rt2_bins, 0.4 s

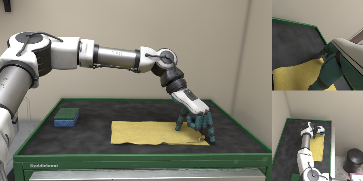R 650 -548 16, -4 -3 -100, -73 -68 5, 72, tips 14 -12 123, 16 106 124, 6 43 74, -10 41 66. Camera 47 -321 324, 96 -7 -28, -6 -100 3

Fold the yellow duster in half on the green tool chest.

0 128 128 127 133 124 128 71 129 128 127 128 128 128 128 128 128 128 128 128
